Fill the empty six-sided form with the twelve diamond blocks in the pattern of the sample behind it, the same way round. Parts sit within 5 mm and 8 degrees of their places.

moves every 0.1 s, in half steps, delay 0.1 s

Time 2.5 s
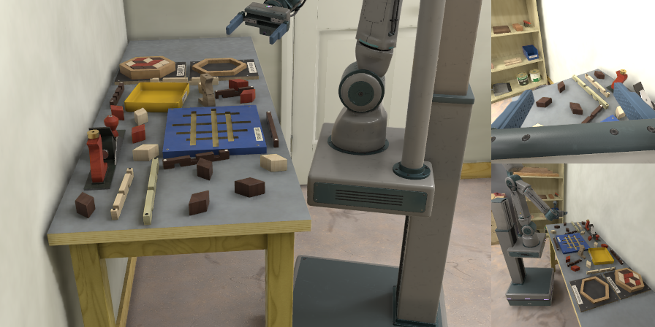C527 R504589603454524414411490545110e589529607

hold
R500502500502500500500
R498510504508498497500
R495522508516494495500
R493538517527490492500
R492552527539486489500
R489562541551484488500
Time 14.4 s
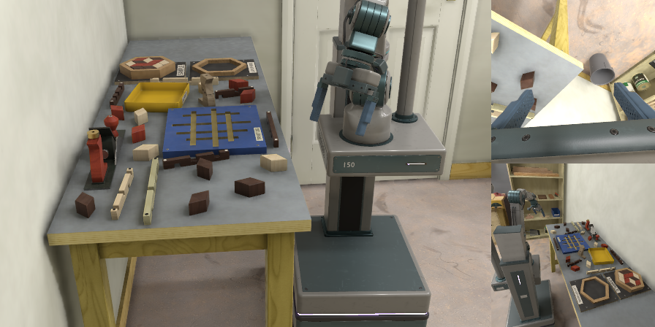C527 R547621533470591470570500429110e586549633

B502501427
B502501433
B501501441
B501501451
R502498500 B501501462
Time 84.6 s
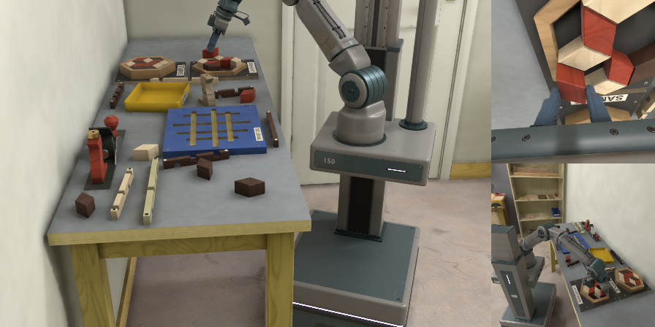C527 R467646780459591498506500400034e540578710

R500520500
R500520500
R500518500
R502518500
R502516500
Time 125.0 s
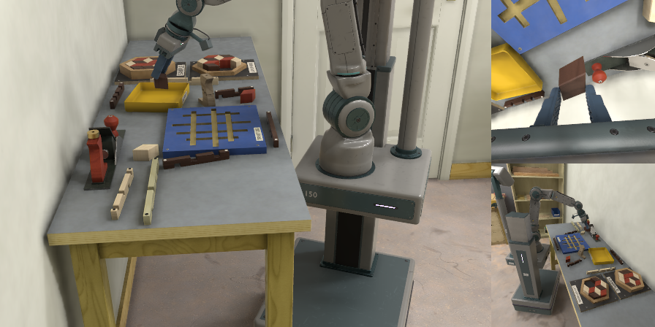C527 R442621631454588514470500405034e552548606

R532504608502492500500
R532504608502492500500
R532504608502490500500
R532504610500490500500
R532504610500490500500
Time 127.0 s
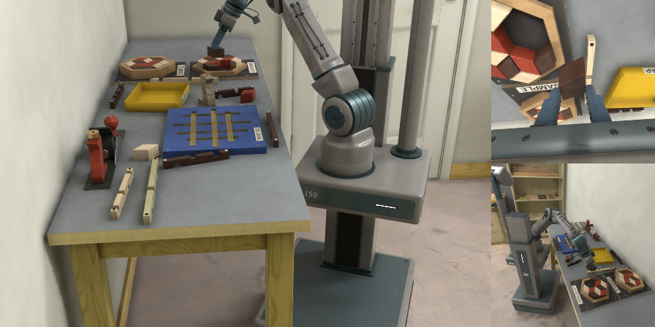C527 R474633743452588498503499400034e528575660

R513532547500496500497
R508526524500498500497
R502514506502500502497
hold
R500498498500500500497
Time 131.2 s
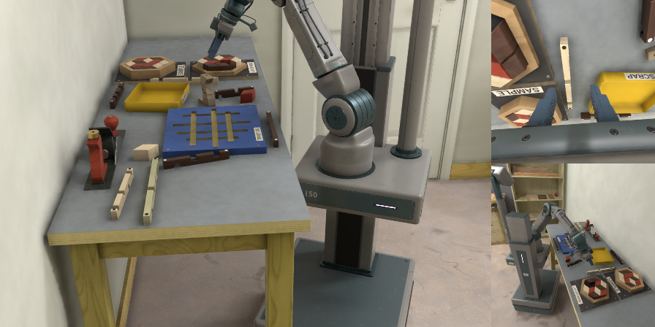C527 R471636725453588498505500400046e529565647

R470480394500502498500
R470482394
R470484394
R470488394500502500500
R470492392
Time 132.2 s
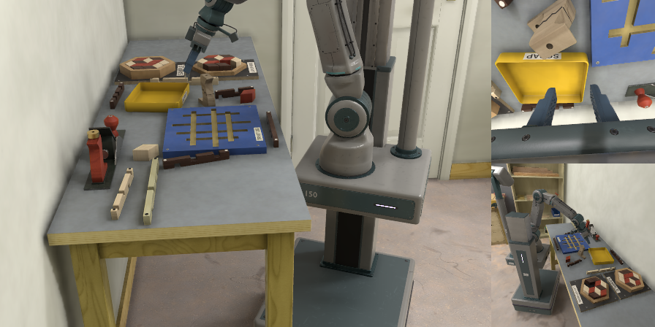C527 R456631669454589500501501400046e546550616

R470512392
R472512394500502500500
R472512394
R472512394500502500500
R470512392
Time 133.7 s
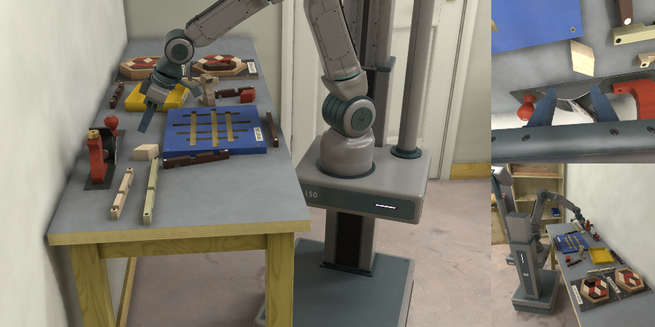C527 R434644588455589502496501400046e538552594

R500514494
hold
hold
hold
R500508500
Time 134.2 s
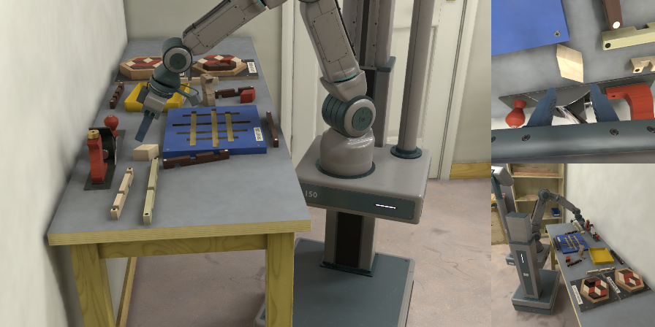C527 R433647585455589502496500400046e536553593

R502518502
R504528502
R504532500
R502528500
R500520500
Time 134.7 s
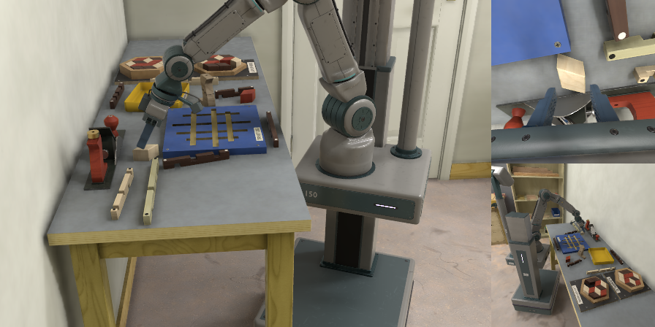C527 R434653585455589502496500400046e535554592

R500510500
R500504500
hold
hold
R500500500500500500485
hold
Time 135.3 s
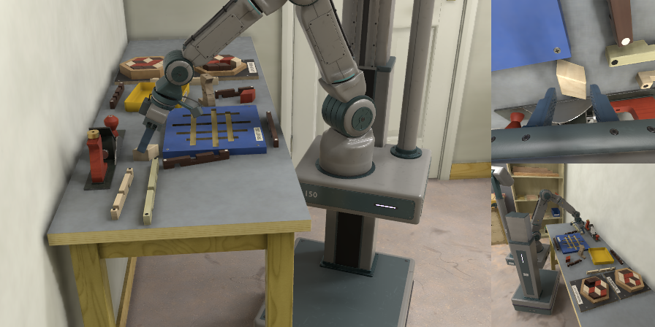C527 R434655585455589502496500400046e533554591

hold
hold
R500494500
R500482500500500500497
R502462506500506500500
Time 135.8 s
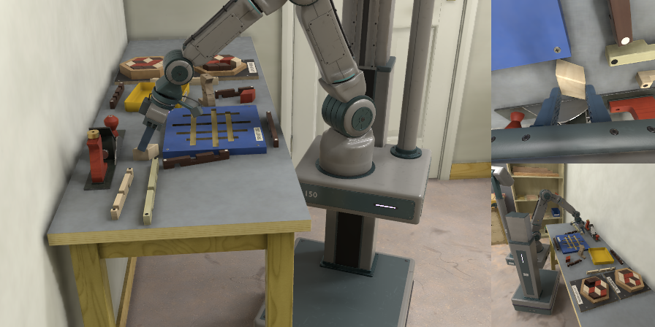C527 R434654585455589502496500400034e533554591

R505440514500514500500
R511426535500524500500
R519422565500530500500
R524432588500534500500
R529448602500534500500
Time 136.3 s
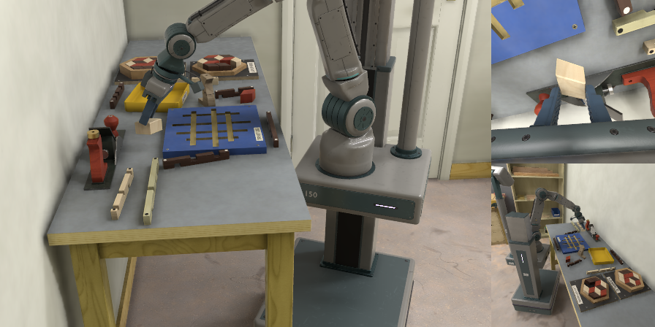C527 R437637595456589510478500402034e542551594

R532464608502536500500
R534472614502536500500
R532478616500536500500
R534482616500534500500
R534484616502534500500
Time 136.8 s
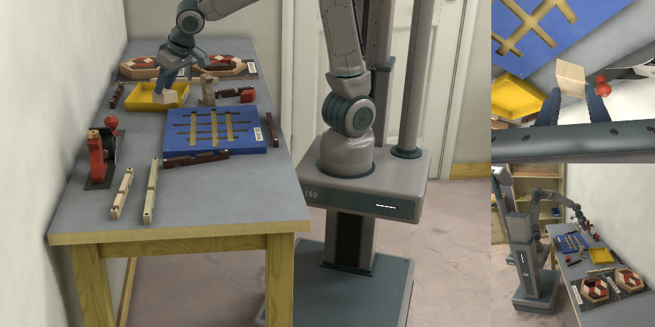C527 R445629624461589523448500415034e550548601

R536486616502536498500
R534486614500536500500
R534486614500534500500
R534484616502534500500
R536486616502536500500
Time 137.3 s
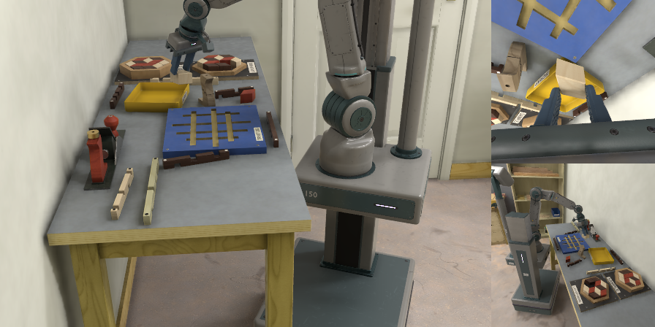C527 R454625654470589534424500435034e551548605

R536490614500536500500
R536492614500534500500
R534496614502534500500e457512517
R536498614502536500500
R538504616500536500500
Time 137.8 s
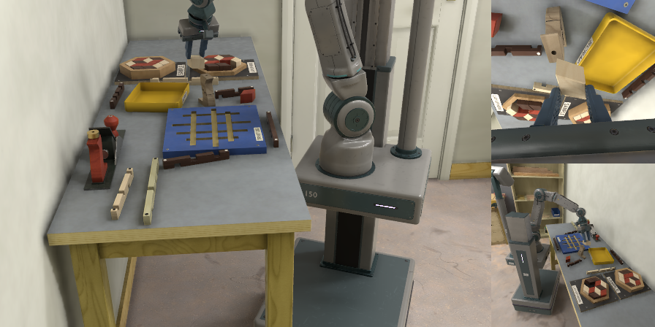C527 R463623684483589542407501462034e543550607

R536510614500534500500
R536514614502534500500
R536518612502534500500
R538518612500534500500
R538520612500534500500
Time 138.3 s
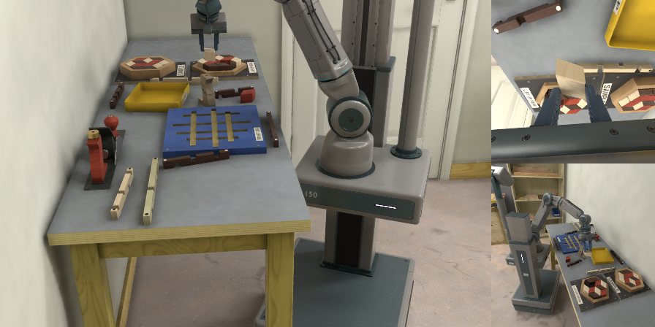C527 R473626714498589546400501493034e526557615

R538520612500534500500
R536522610502536500500
R538522610502536500500
R538526608502534500500
R535530602500532500500
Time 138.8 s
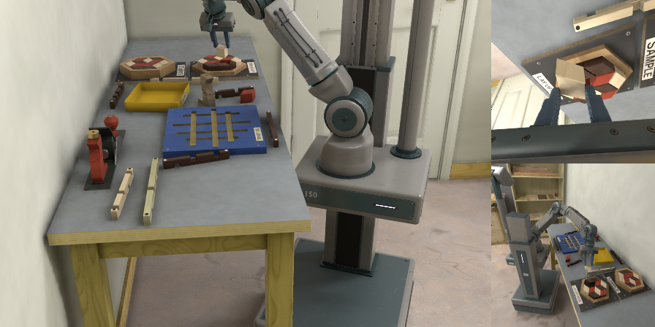C527 R482631743513589544403501525034e512571634

R531534590500530500500
R523534567500524500500
R513532537502514502500
R505520514
R502508502
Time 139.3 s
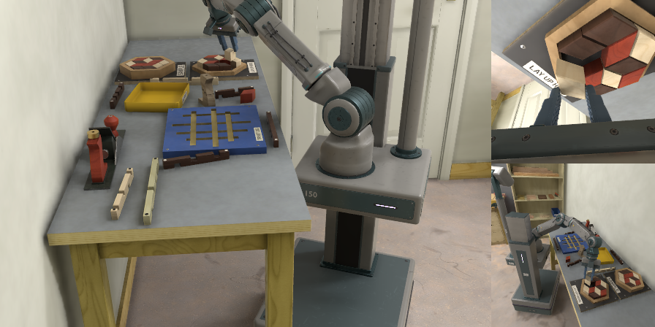C527 R488640760521589541410501544034e507586654

hold
hold
hold
R500504500
R500508500500502498500
R500514500
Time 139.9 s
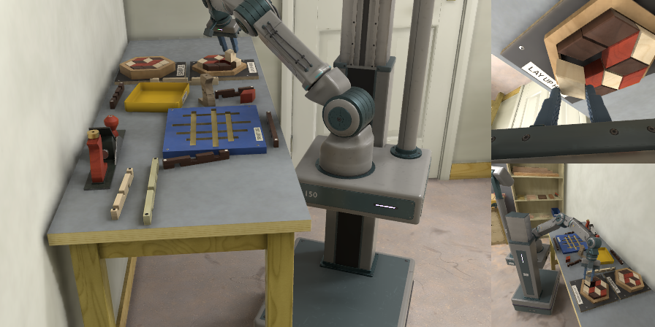C527 R488641760521589541410500544034e507587654

R500516500
R500518500
R500520500
R500520498
R500520498
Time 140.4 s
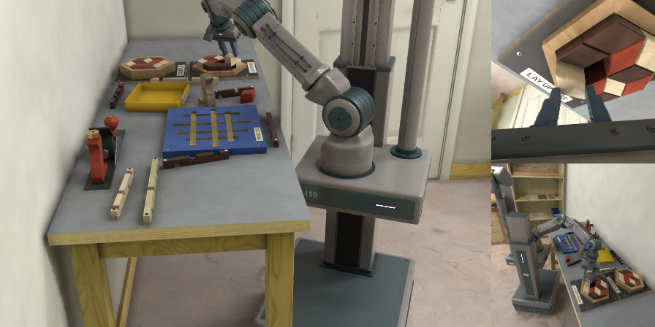C527 R488645760522588541411501545034e506588654

R500520500
R500520500
R500514500
R500510500
hold
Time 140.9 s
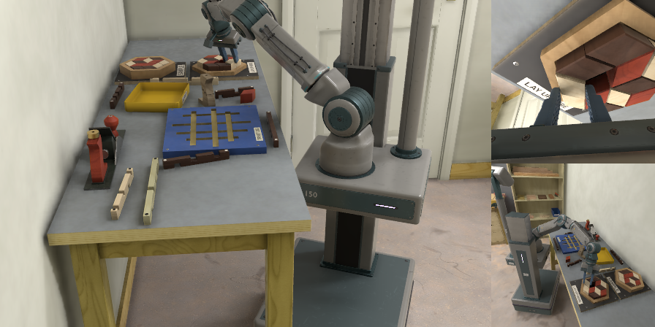C527 R488650760522588541411501545034e505589654

hold
hold
R500500500500500500511
hold
hold
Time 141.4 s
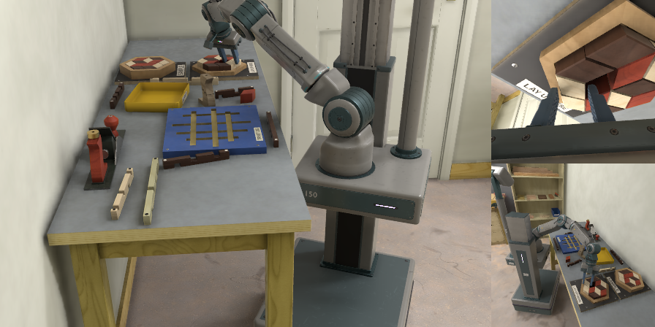C527 R488651760522588541411501545045e505590654

hold
R500494500
R500484500
R503470488500498500500
R508460469498496500500
R510460441498494502500
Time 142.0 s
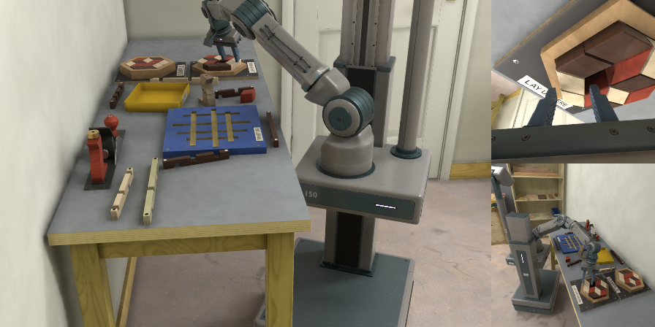C527 R488648760522588541410501545045e505588653

R516470417498494502500
R519482398498492500500
R520488392498492500500
R520494390498492500500
R522494390498492500500
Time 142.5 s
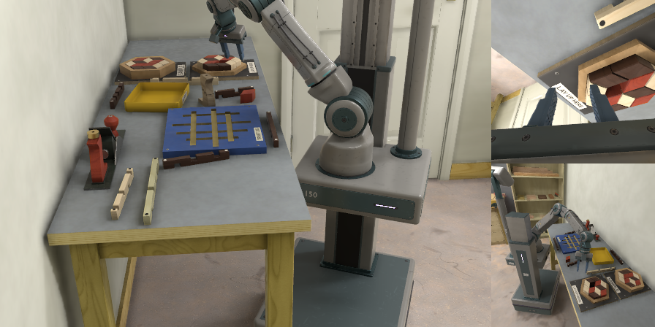C527 R493641738518589541408501539045e511571633

R522498390498492500500
R520500390498492500500
R520502390498492500500
R520504392498492500500
R521508398498494502500e585462456
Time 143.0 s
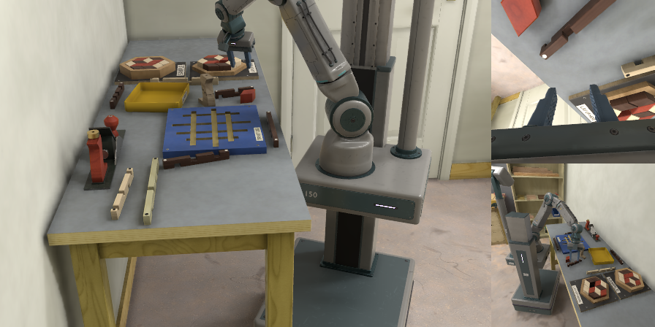C527 R498641712514590541405500532045e526557611

R518514411498494500500
R513518435498496500500
R507522461498498500500
R505518484
hold
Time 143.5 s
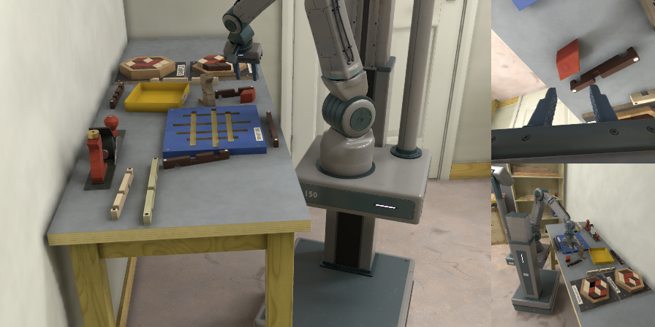C527 R503646690511591541404500526045e542550604

hold
hold
hold
R500508500
R502520500
R502530500
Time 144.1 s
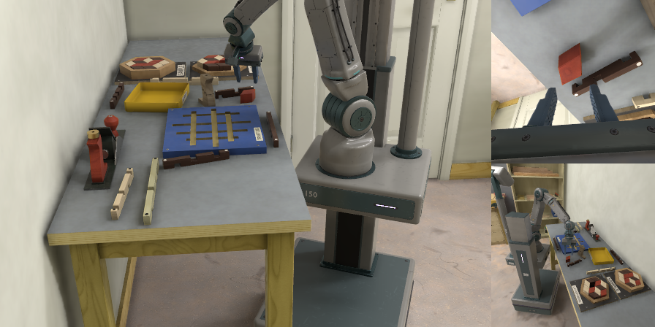C527 R503647689511591540404500526045e542550604

R502534500502500500500
R502532498
R500522498
R500510500
hold
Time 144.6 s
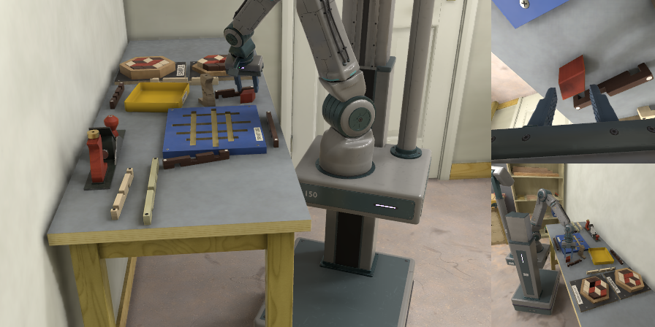C527 R503655689511590541404500526045e536552603

hold
R500500500500500500486
hold
hold
hold
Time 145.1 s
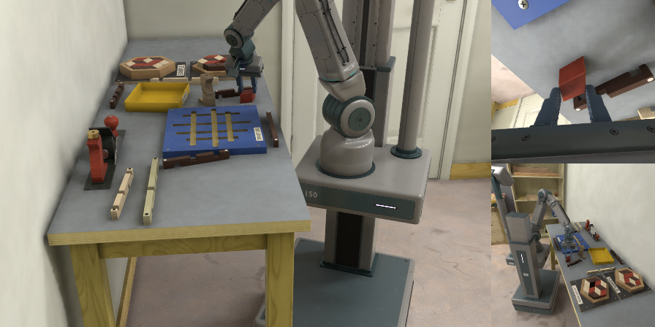C527 R503655689511591541404500526034e535552603

R500498500500500500497
R500490500500500500497
R500476500500500500497
R498454506500502500497
R493436517500504500497
R487430545500504500497
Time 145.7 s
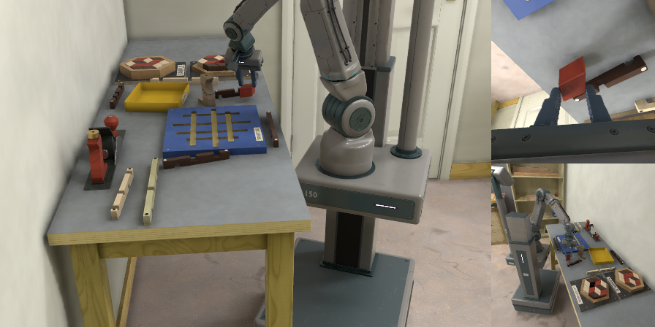C527 R503648690511591541404500527034e539551603

R479436570500506500497
R473452592500508498497
R469470600500508498500
R470484606500506500500
R470492606502506502500
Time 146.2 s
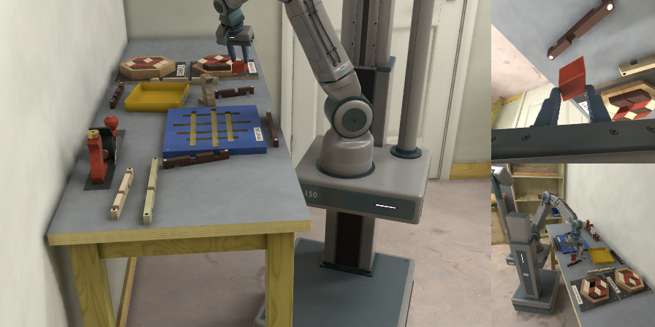C527 R497635710515591540406501533034e528555610

R470496606502506502500
R468500609502506500500
R470502608500506500500
R468504607500506500500
R470506606502506502500
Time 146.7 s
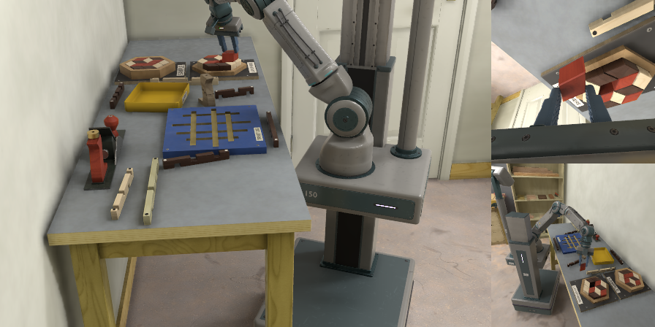C527 R488634738517591539408501539034e511570632

R470508606502508502500
R473514596
R478518580502504500500
R485520549
R492520525502502502500
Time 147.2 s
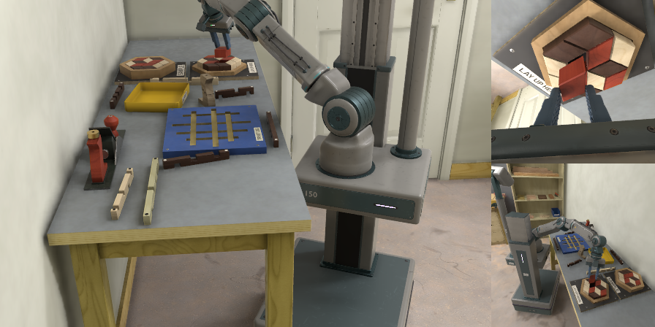C527 R481638762519590539410501544034e507592659

R494512506
R498504502500500500500
hold
hold
hold
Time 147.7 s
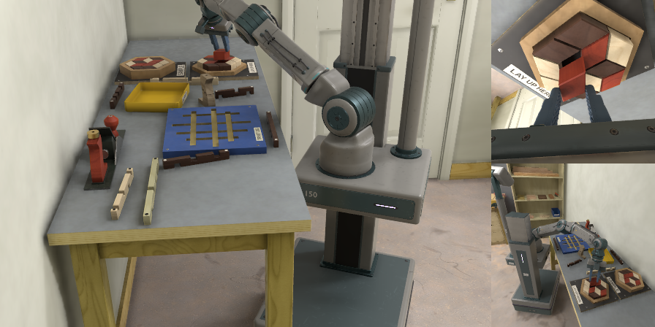C527 R480640764519590539410500544034e507596663

hold
R500502498
R502506498500502500500
R502510498
R502512500500502500500
R500512500
R500510500
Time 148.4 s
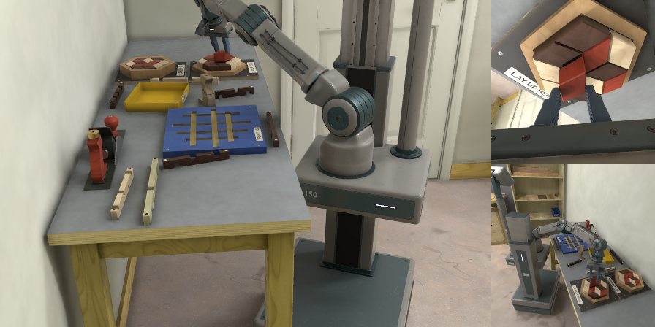C527 R480642764520590539411500545034e506596662

R500510500
R500512500
R500512498
R500512498
R500510500
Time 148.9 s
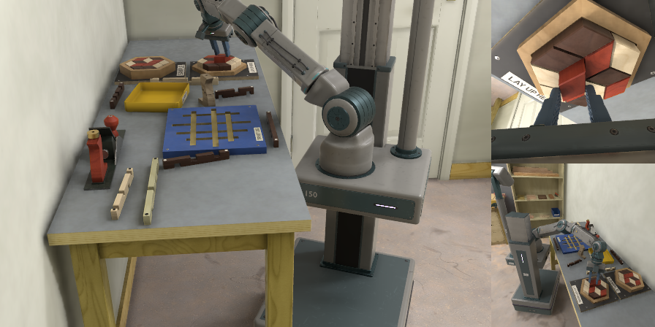C527 R481645764520590539411500545034e506596662

R500512500
R500512500
R500510500
R500510500
R500508500
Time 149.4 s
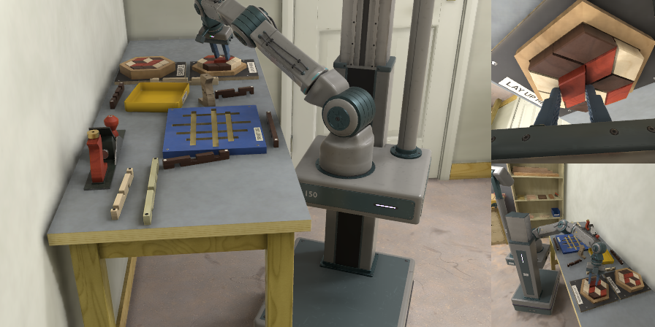C527 R480648764520590539411500545034e505597661

hold
hold
hold
R500500500500500500511
hold
hold
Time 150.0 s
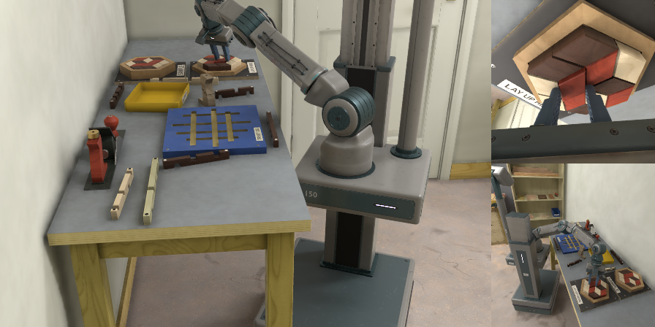C527 R480649764520590539411500545043e505597661

hold
R500494500
R500488500
R502472498
R504454496
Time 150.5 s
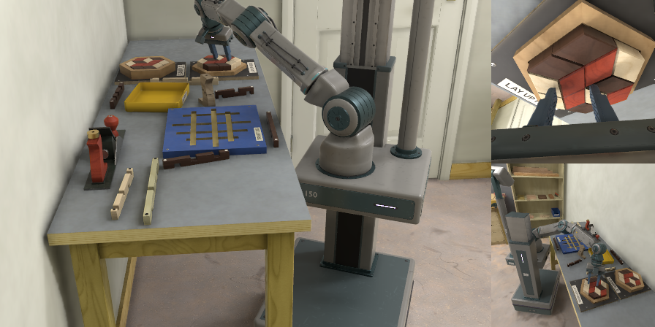C527 R480648764520590539411500545045e505597661

R507438487
R514428475
R518428467
R520436467
R514454475
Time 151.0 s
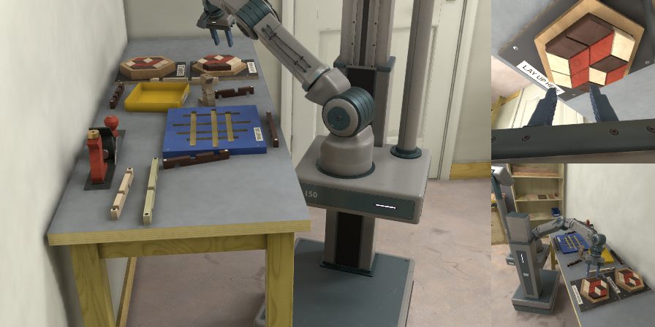C527 R483633760519590539411500545045e508589657

R509470481
R505484490
hold
hold
hold
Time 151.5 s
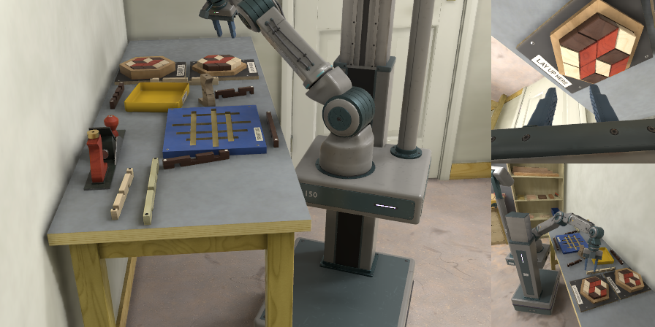C527 R485626755519590539411500545045e509583653

hold
hold
hold
hold
hold
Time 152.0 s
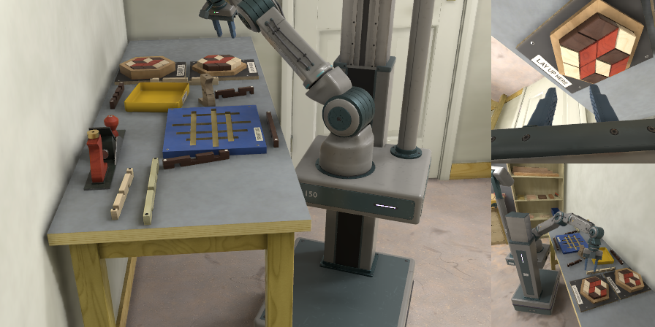C527 R485626755519590539411500545045e509584653

hold
hold
hold
hold
hold
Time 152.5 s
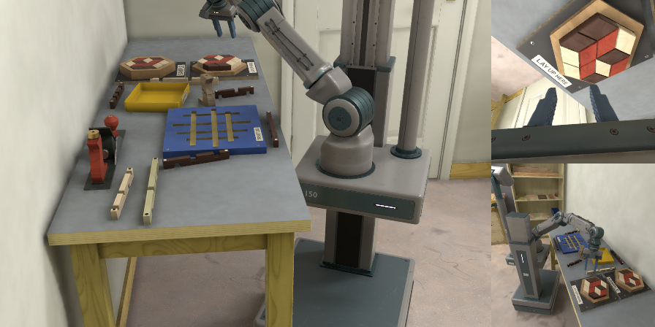C527 R485626755519590539411500545045e509584653

done
